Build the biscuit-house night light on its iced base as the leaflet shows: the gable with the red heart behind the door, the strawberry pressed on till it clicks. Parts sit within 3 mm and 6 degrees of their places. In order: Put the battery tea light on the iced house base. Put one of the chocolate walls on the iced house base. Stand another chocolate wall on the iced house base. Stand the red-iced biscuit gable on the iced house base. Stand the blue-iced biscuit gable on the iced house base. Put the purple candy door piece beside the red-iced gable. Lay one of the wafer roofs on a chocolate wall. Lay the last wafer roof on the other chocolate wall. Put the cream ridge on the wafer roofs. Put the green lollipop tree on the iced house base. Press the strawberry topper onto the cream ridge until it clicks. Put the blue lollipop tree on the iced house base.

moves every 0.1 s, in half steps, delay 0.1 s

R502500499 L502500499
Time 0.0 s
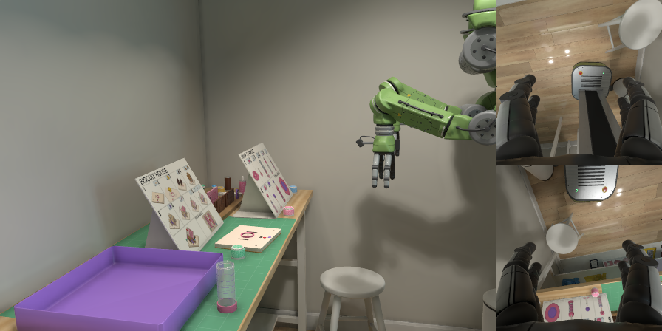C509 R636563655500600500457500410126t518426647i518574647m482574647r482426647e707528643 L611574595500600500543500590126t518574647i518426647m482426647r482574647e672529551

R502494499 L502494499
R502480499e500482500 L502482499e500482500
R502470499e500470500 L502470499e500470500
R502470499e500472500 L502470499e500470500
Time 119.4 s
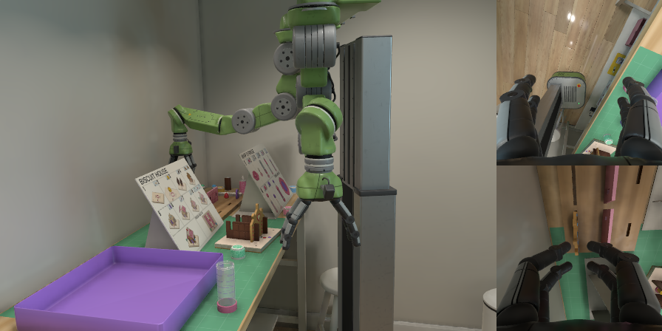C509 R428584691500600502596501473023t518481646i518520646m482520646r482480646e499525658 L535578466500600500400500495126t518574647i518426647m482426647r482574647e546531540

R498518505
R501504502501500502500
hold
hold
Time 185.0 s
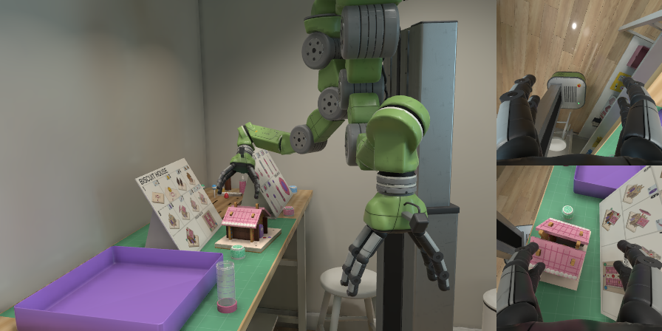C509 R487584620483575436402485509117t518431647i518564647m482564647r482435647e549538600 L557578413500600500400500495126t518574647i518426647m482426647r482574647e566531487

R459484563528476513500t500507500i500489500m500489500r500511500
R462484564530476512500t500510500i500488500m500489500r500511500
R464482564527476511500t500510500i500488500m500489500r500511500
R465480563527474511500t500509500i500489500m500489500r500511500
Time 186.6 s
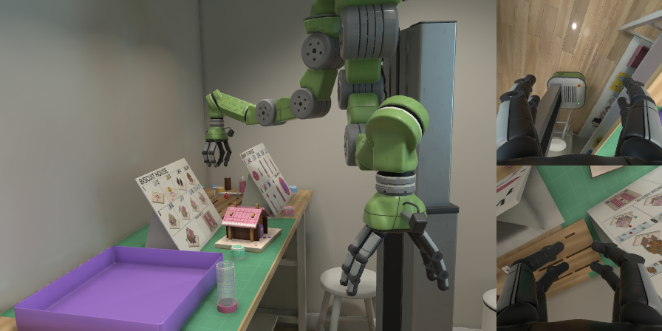C509 R467567678497600492438492422037t518472646i518525646m482524645r482476646e522516627 L557578413500600500400500495126t518574647i518426647m482426647r482574647e566531487

R512484541514482496500
R510490526508488498500r500497500
R505492511504494500500
R503496501
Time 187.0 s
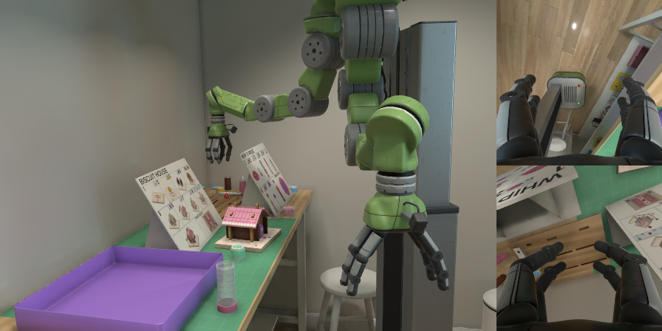C509 R469565686500600499448499414045t518469647i518530647m482531647r482470647e521513630 L557578413500600500400500495126t518574647i518426647m482426647r482574647e566531487

hold
hold
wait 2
R503496496
hold
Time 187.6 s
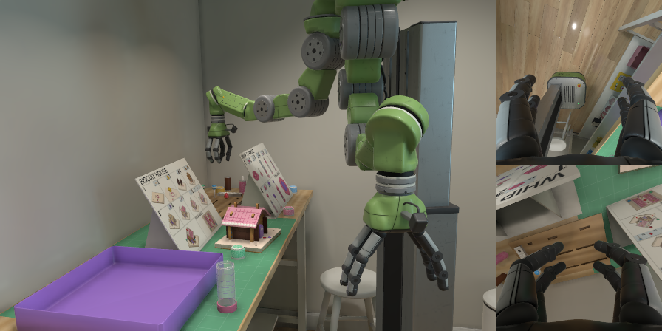C509 R469565686500600500448500414045t518469647i518531647m482531647r482469647e521513630 L557578413500600500400500495126t518574647i518426647m482426647r482574647e566531487

hold
hold
B501497500
B503490499
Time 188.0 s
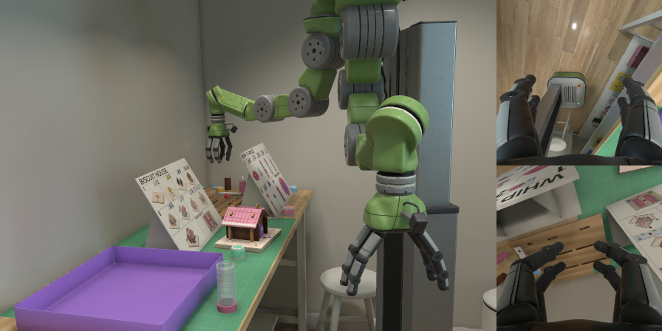C509 R469564686500600500448500414045t518469647i518531647m482531647r482469647e521513630 L557578413500600500400500495126t518574647i518426647m482426647r482574647e566531487

B506480498
Re503492496 B509469497
B512460496
B514453495
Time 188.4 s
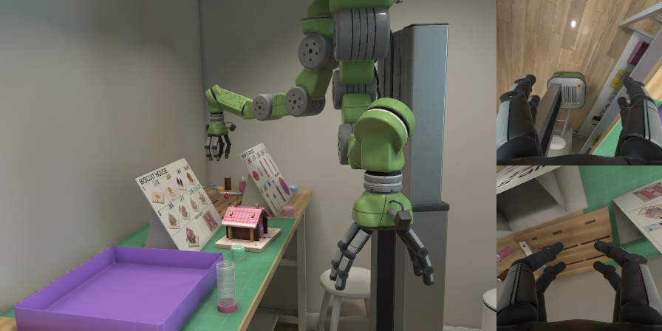C509 R467563696500600501448500415045t518469647i518531647m482531647r482469647e519513639 L553578422500600501400500495126t518574647i518426647m482426647r482574647e563531496

B515449495
B516447495
B516447495
B515450496
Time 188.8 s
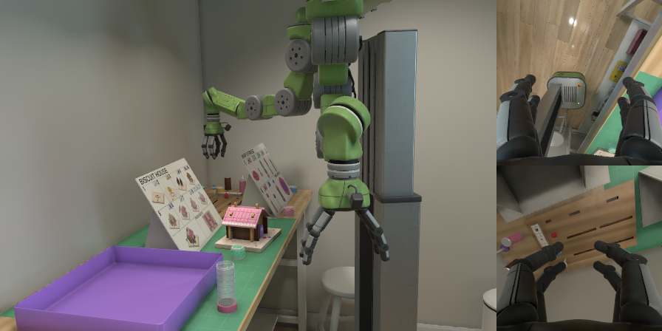C509 R461565723500600500446500416045t518469647i518531647m482531647r482469647e512512662 L542577447500600500400500497126t518574647i518426647m482426647r482574647e555531518

B513456496
B511462496
B509470497
B506481498
